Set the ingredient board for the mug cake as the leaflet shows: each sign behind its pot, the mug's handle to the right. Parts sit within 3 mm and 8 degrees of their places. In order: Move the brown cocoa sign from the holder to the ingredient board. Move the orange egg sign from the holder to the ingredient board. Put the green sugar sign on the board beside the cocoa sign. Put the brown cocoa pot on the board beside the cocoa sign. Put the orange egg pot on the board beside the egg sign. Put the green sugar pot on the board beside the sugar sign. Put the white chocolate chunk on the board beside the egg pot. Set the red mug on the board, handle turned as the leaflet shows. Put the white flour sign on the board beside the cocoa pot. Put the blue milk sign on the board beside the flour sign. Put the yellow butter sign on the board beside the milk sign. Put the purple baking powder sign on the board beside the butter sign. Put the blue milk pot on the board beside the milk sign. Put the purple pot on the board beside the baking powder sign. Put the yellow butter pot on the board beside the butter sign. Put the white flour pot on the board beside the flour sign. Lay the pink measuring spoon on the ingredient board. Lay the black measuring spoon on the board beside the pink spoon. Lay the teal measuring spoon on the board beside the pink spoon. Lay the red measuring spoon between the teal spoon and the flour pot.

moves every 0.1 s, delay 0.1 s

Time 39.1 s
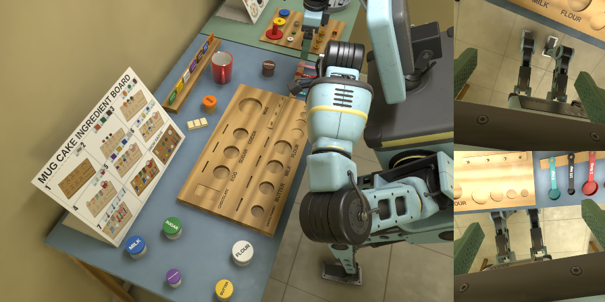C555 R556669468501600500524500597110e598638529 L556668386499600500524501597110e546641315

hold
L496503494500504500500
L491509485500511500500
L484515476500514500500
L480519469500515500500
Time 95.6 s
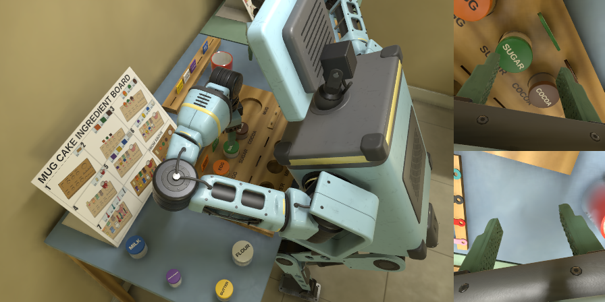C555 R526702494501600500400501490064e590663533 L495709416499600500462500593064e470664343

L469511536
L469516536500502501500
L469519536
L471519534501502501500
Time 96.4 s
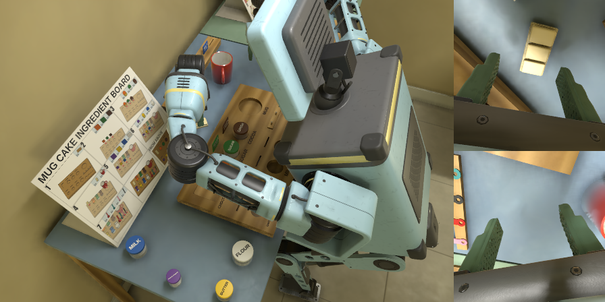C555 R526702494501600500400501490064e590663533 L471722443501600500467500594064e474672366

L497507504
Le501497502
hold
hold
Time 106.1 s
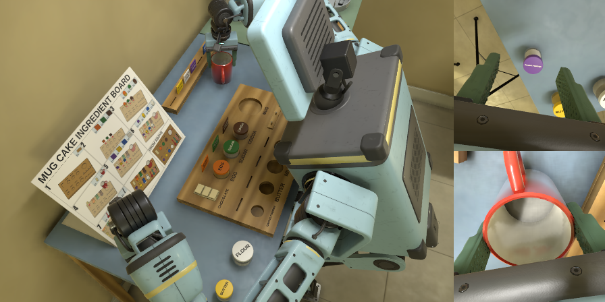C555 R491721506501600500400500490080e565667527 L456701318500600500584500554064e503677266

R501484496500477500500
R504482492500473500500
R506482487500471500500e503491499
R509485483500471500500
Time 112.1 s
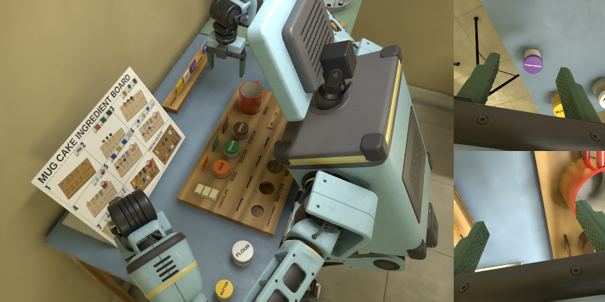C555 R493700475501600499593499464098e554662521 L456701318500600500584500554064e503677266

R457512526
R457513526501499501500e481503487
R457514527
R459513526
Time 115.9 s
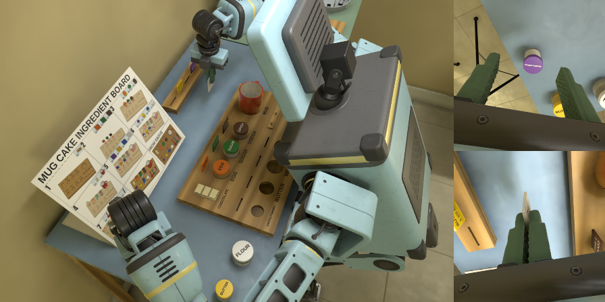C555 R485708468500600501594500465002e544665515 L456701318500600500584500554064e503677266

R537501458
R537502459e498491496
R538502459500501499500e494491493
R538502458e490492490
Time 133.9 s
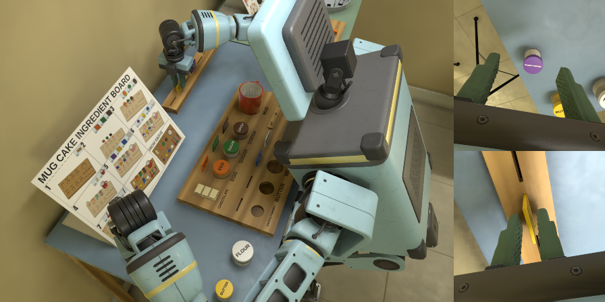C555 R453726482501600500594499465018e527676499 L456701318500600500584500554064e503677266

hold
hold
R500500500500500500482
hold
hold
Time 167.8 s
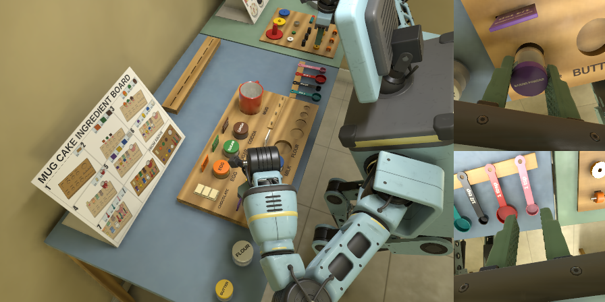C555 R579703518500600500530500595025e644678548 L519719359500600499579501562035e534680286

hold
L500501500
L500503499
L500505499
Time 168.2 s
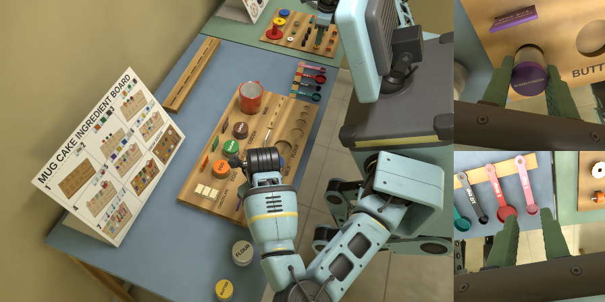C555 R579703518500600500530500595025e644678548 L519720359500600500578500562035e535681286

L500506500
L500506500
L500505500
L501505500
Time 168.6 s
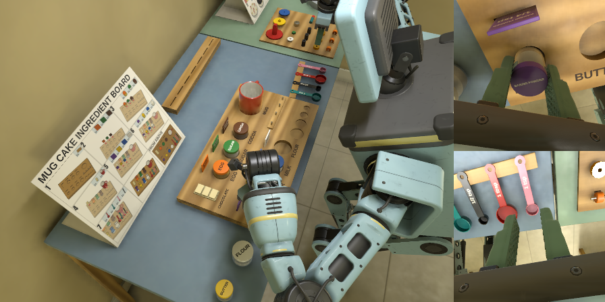C555 R579703518500600500530500595025e644678548 L519723359500600500578500562035e535681285

L500506500
L500506500
L500505500
L500505500
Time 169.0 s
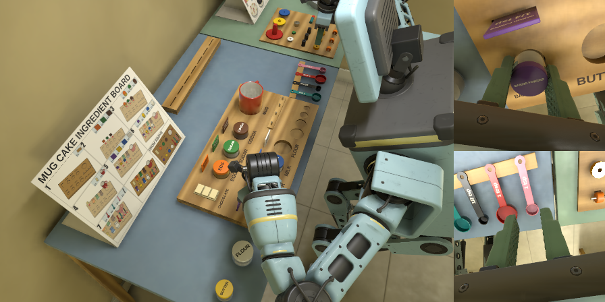C555 R579703518500600500530500595025e644678548 L519725359500600500578500562035e536682285

hold
hold
L500500500
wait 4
L500500500500500500523
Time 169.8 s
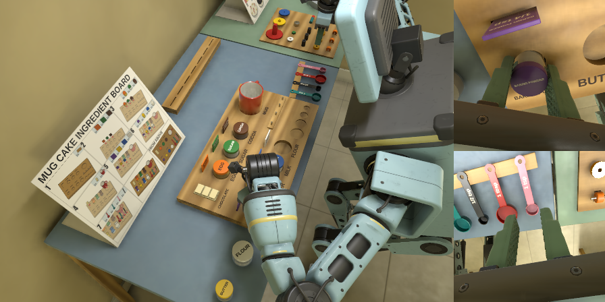C555 R580703518500600500530500595025e644678548 L519725359500600500578500562035e536682285

hold
hold
hold
L499494500
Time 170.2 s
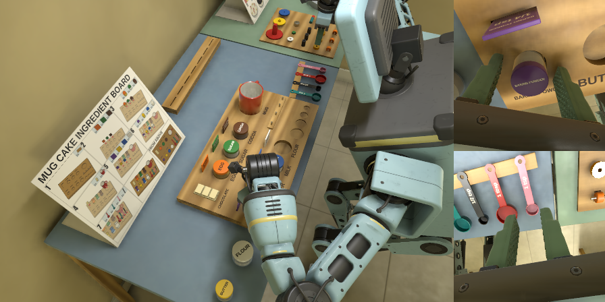C555 R579703518500600500530500595025e644678548 L519725359500600500578500562058e536682285

L499481500
L496471493500498500500
L490469480500494500500
L485476466500492500500
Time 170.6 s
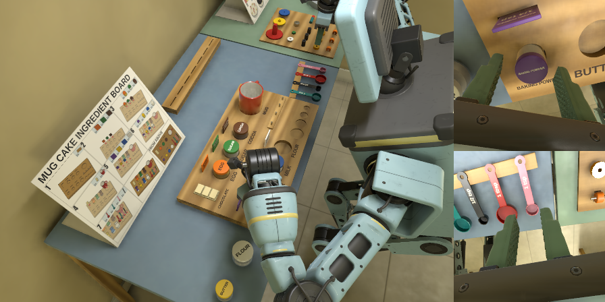C555 R579703518500600500530500595025e644678548 L518718358500600500578500563058e536680285

L481490456500491500500
L479501452499490500500
L479505450499490500500
L478506450499491501500
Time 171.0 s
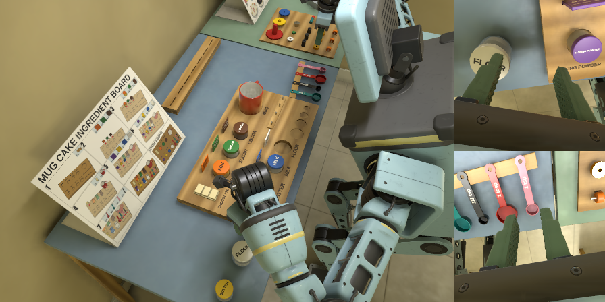C555 R580703518500600500530500595025e644678548 L511712340500600500568500573058e547679276

L478507451500491501500
L479506453500491500500
L481505456499490500500
L484505463499490501500
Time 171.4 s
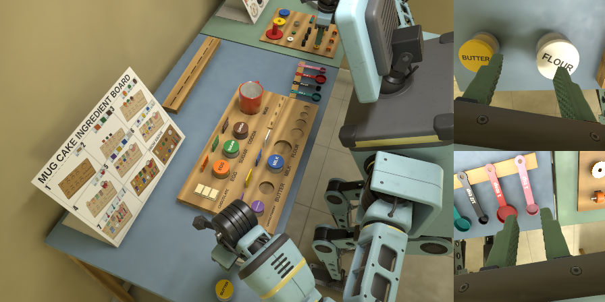C555 R580703518500600500530500595025e644678548 L501715315501600500556499583058e560679270

L487504472499491501500
L492502482499493501500
L496501492
L499500499500499500500
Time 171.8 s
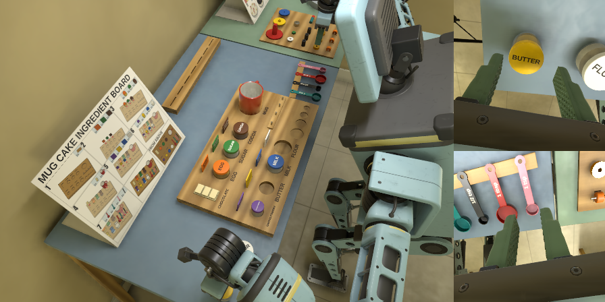C555 R579703518500600500530500595025e644678548 L497717305500600500546500589058e562679269

L500500501
hold
L500506500
L501519501
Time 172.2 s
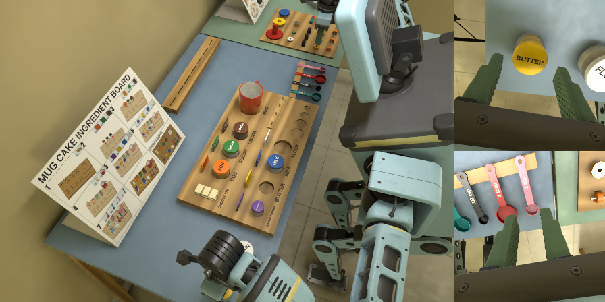C555 R579703518500600500530500595025e644678548 L496717304500600500545500589058e562679269

L501527501e504503498
L501527500e504503497
L500519499e503502498
L500509500
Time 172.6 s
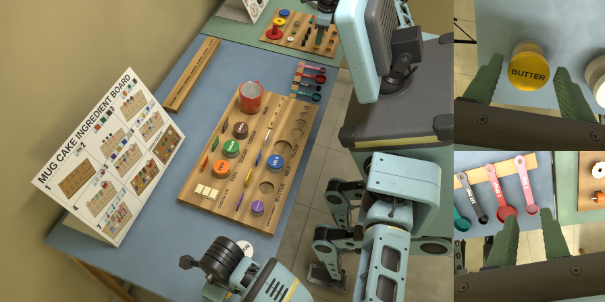C555 R579703518500600500530500595025e644678548 L496728305500600500545500589058e564680268

hold
hold
hold
L500500499500500500460
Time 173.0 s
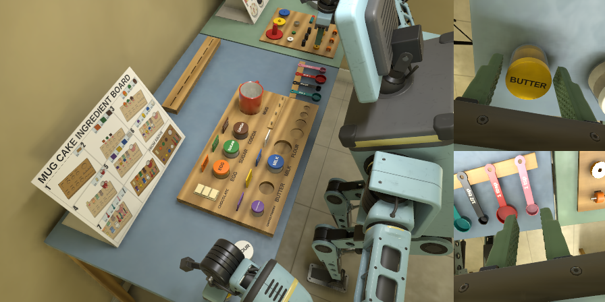C555 R579703518500600500530500595025e644678548 L496729305500600500545500589058e564680268

L500500500500500500460
L500500500500500500460
L500500500500500500490
L500500500500500500490
L500500500500500500490
L500494501
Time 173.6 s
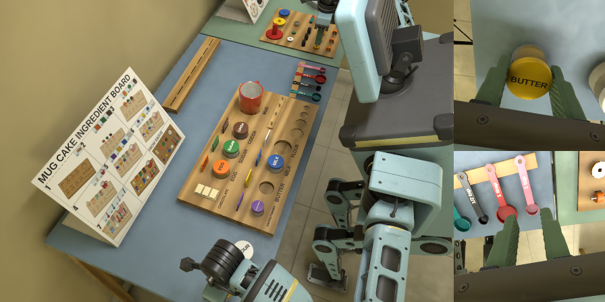C555 R579703518500600500530500595025e644678548 L496729305500600500545500589043e564680268

L500483502
L503473509500499500500
L508467519
L512470530500499500500
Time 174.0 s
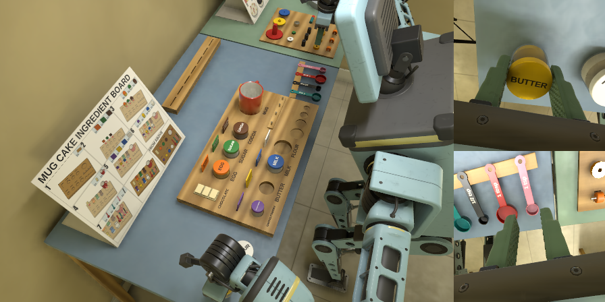C555 R579703518500600500530500595025e644678548 L497720308500600500544500590043e562679269

L516479539
L519487544500499499500
L520492545500498499500
L520494545
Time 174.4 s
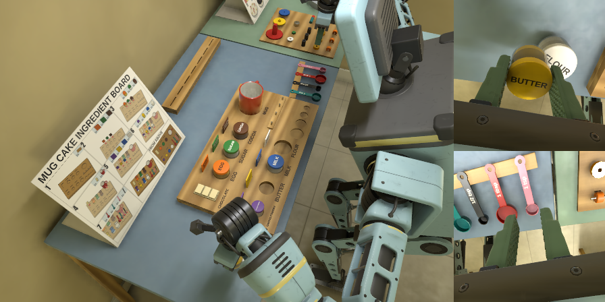C555 R579703518500600500530500595025e644678548 L504712323500600499543501590043e556679271

L520495546501499500500
Re500500501 L520494546501499500500e472496518
L520494546501499499500e469495522
L520495546e467495527
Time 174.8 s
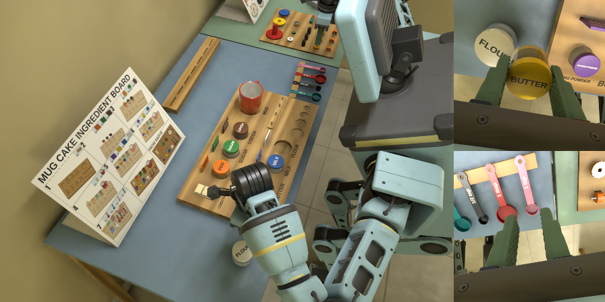C555 R580703518500600500530499595025e644678548 L512709343499600499541501591043e545679278

L520495546500499499500e466494530
L520496545500498500500
L520501545
L518510540501499500500
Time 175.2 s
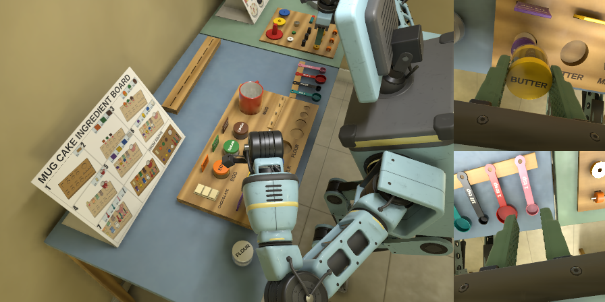C555 R579703518500600501530499595025e643679548 L520707363500600499539501592043e530676291

L513521530
L509526519501499499500
L504523509
L501516503500499500500
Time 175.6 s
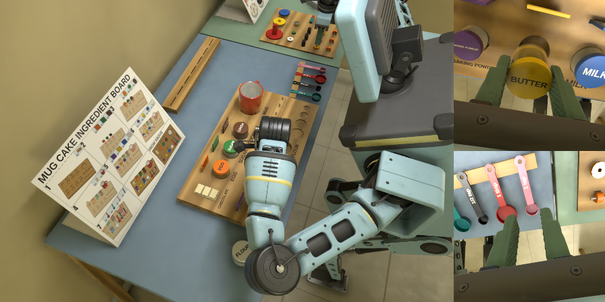C555 R579703518500600500530500595025e644679548 L526715377500600499538501593043e521679303

L501508500
hold
hold
hold
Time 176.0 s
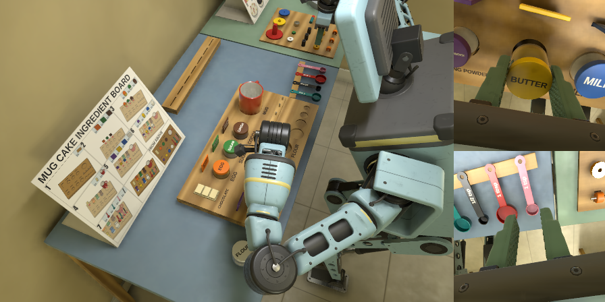C555 R579703518500600500530500595025e644679548 L526719378500600499537501593043e520681303

L500502500
L500504500
L500505500
L500506500
L500506499
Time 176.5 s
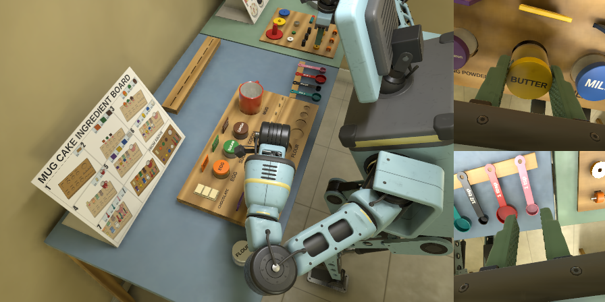C555 R579703518500600500530500595025e644679548 L526721378500600499537501593043e520681303

L500505499
L500505500
L500506500
L500506500e501498497
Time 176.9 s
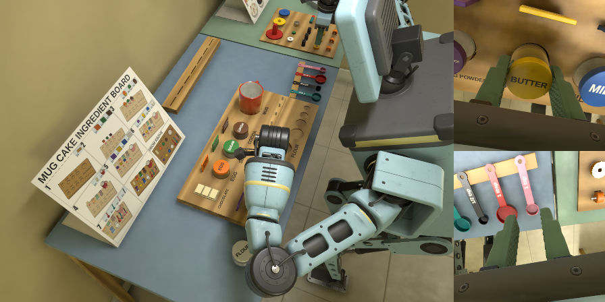C555 R579703518500600500530500595025e644679548 L526724378500600499537501593043e521683303

L500505500e501498497
L500504500
hold
hold
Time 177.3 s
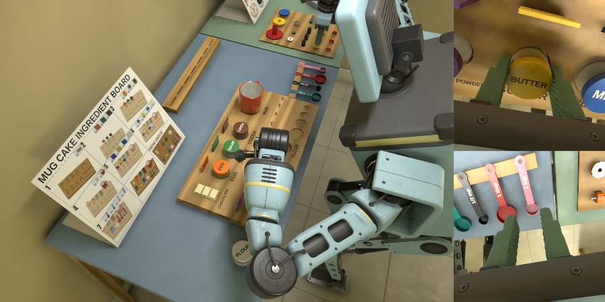C555 R580703518500600500530500595025e644678548 L526726378500600499537501593043e521682302

L500500500
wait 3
L500500500500500500527
hold
hold
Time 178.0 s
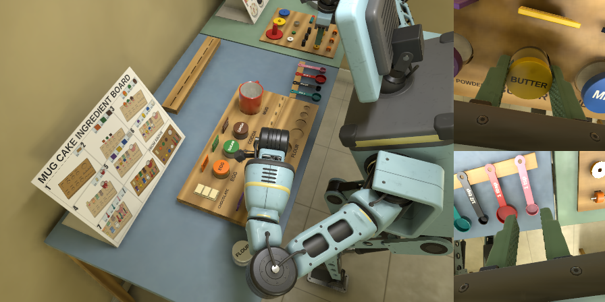C555 R580703518500600500530500595025e644678548 L526726378500600499537501593044e521682302

hold
L500498500
L500487500
L498475498500501500500
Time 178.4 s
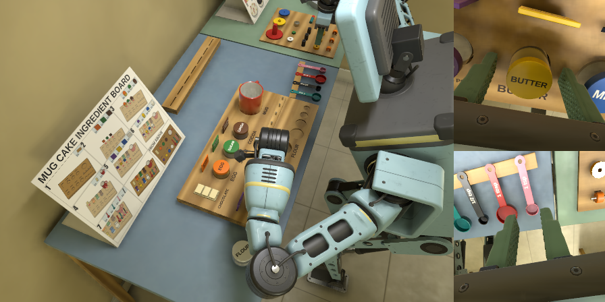C555 R579703518500600500530500595025e644678548 L526725378500600499537501593070e521682302

L494469488500507500500
L490469475500512500500
L486479463500515500500
L482492456500516500500
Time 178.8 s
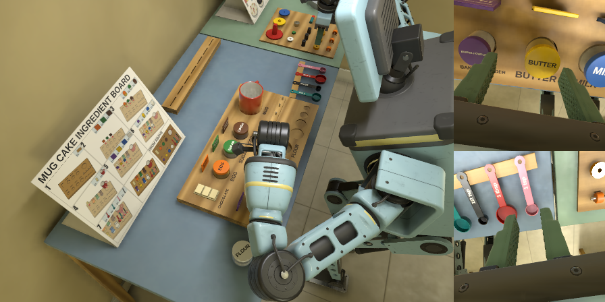C555 R579703518500600500530500595025e644678548 L523711370500600500549501587070e527678294

L481500453500515500500
L481502452500515501500
L481502452500516501500
L481503453499516500500
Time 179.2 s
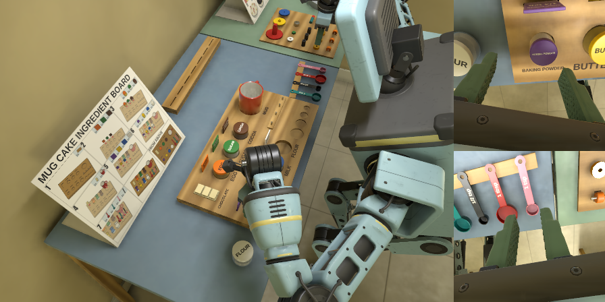C555 R579703518500600500530500595025e644678548 L516711349500600500568500573070e544679279

L483506457499516500500
L485508463499516500500
L489510474500516501500
L494512485500515501500
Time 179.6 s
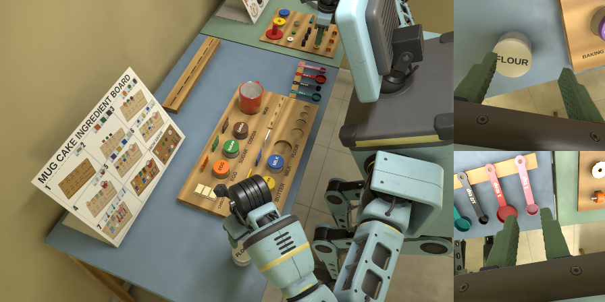C555 R579703518500600500530500595025e644678548 L509714331500600500584500555070e555679272

L498508493499509500500
hold
L500500500
hold
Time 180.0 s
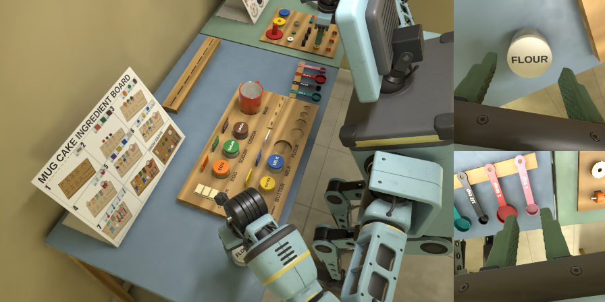C555 R579703518500600500530500595025e644678548 L508717328500600499589500545070e556679271

L500502500
L500513500
L501524499
L501527499
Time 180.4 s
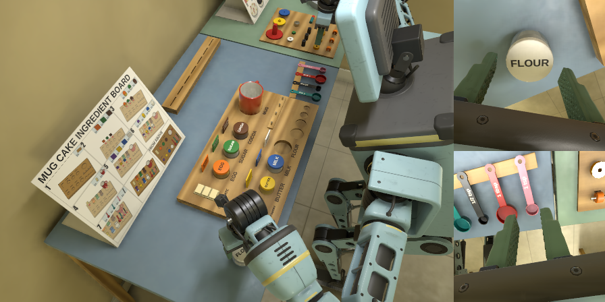C555 R579703518500600500530500595025e644678548 L508722328500600499589500545070e558680271

L500523500
L500513501
hold
L500500500
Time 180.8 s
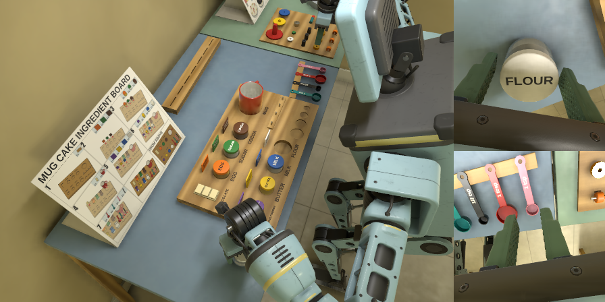C555 R579703518500600500530500595025e644678548 L508729328500600499589500545070e558680270

hold
L500500500501500500460
L500500500501500500460
L500500500500500500460
L500500500500500500490
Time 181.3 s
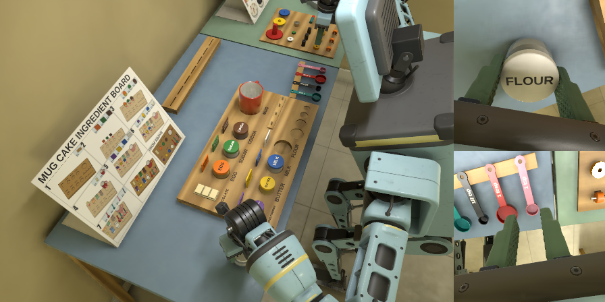C555 R580703518500600500530500595025e644678548 L508729328500600500589500545055e559680270

L500500500500500500490
L500500500500500500490
L500498500
L500486501499498500500
L501472503499496500500
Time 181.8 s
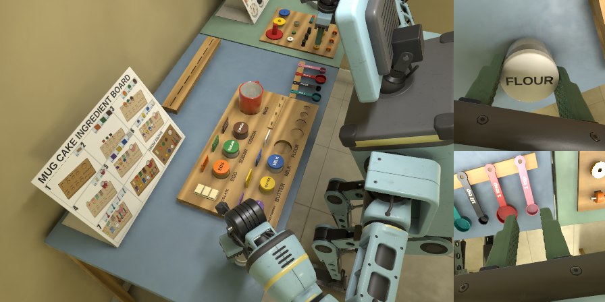C555 R579703518500600500530500595025e644678548 L508728328500600500589500545055e559680270

L503462511500495500500
L507459520500495500500
L513467531500495500500e472497515
Re501498501 L517478541500494500500e468495520
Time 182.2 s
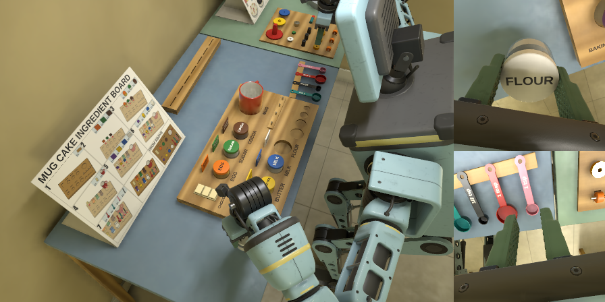C555 R579703518500600500530499595025e644678548 L511711335499600499585501552055e553679273

Re501500501 L519488547500494499500e464495525
L520495549500495499500e462496529
L520498550501495499500e463496534
L520498550501494500500e464494538
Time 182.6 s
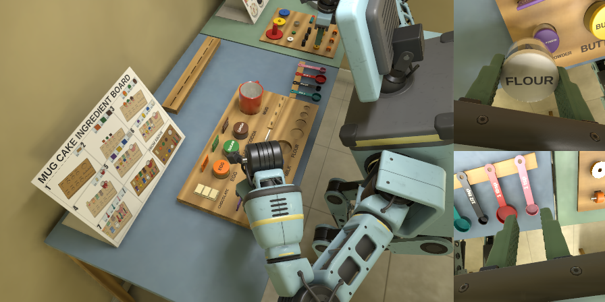C555 R580703518500600500530499595025e644678548 L519707356499600499581501559055e537677284

L521498550501494500500e465494544
L521498549501495499500e468492547
L520499549500495499500e471491550
L520498549500494500500e474489553
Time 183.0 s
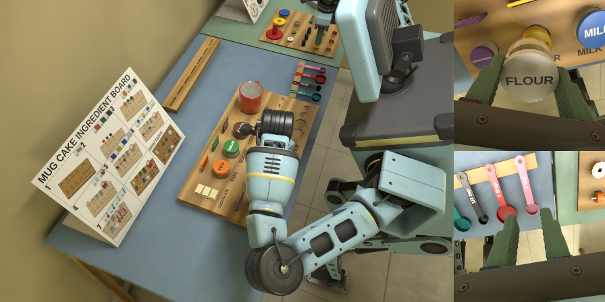C555 R579703518500600500530499595025e644679548 L527706378500600499575501566055e521674302

L520498550501494500500
L520499549501495500500
L520502548501495500500
L519508547501494500500
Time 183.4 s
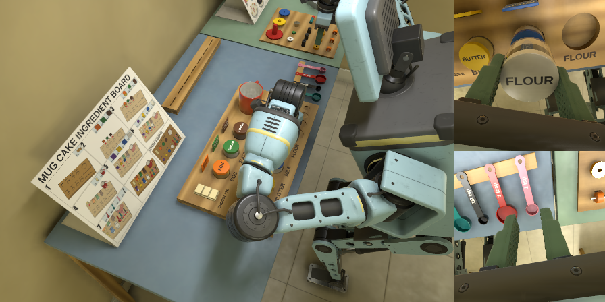C555 R579703518500600501530499595025e644679548 L536706403499600499569501573055e510669333

L516518538500494500500
L512527527500495499500e498508528
L506528515501495499500
L502522506501495500500
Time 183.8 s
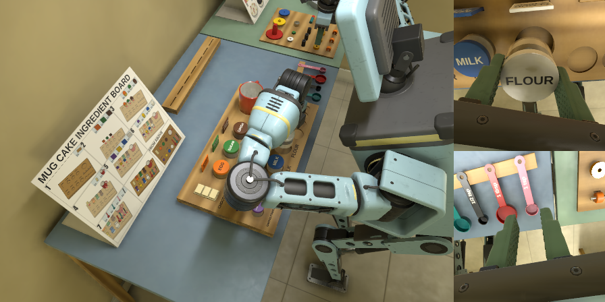C555 R579703518500600500530500595025e644678548 L541714415500600499563501578055e509671346

L500512501
hold
L500500499
hold
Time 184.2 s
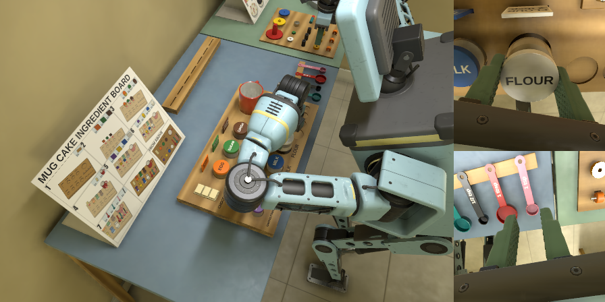C555 R579703518500600500530500595025e644678548 L541719416500600499560501580055e508674348

L500500500
L500502500
L500503500
L500504500
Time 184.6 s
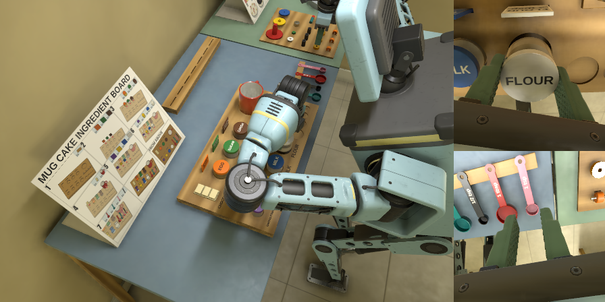C555 R579703518500600500530500595025e644678548 L542719416500600499560501580055e508674347

L500505500
L500506500
L500506500
L500505500
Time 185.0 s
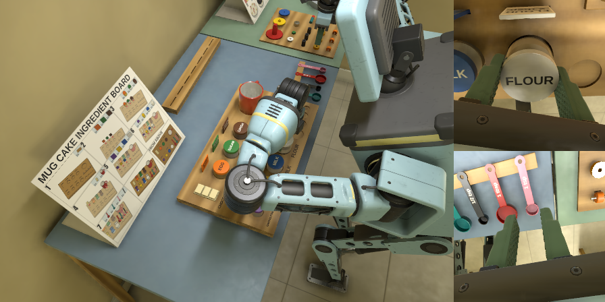C555 R579703518500600500530500595025e644678548 L541722416500600499560501580055e508676347

L500505500
L500505500
L500506500
L500505500
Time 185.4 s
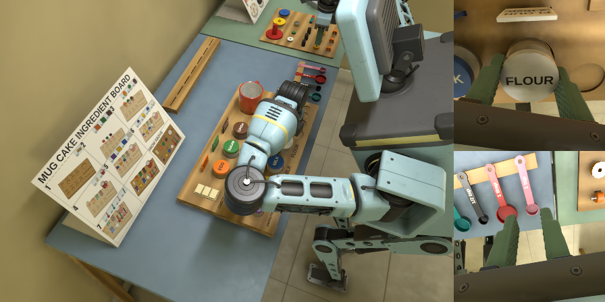C555 R579703518500600500530500595025e644678548 L541725416500600499560501580055e508678347

L500503500
hold
hold
L500501500500500500515
hold
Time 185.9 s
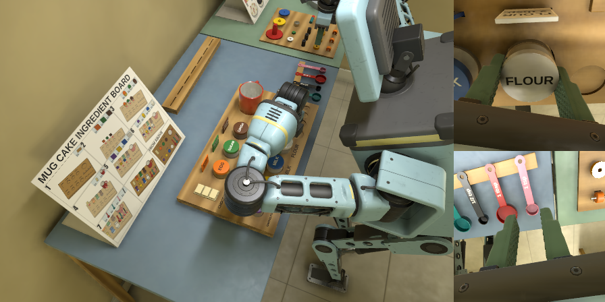C555 R580703518500600500530500595025e644678548 L541725416500600499560501580055e508678347

hold
hold
R500507500 L500494500
R499522499 L499481499
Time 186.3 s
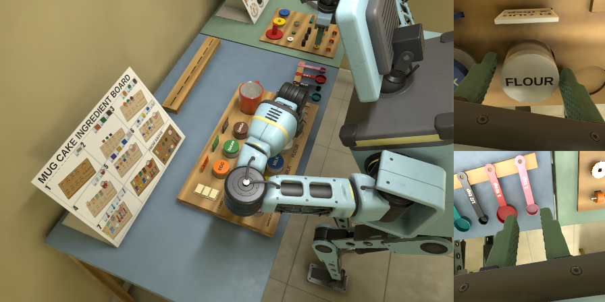C555 R579703518500600500530500595025e644678548 L541725416500600499560501580070e508678347

R498536499 L497470495
R498544499 L493465484
R499542499 L488468472
R499532498 L484478462
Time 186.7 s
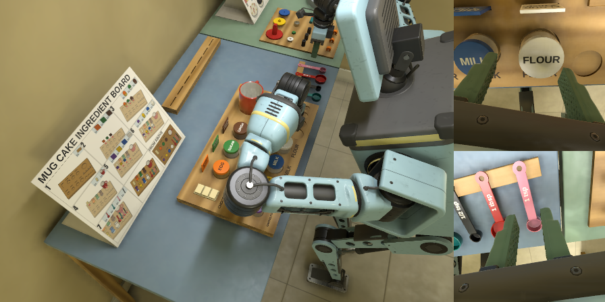C555 R579722518500600500530500595025e648682547 L539710409500600500560500580070e509671340

R500521498 L481486455
R500509499 L480491453e513499445
L480493453
L480493453
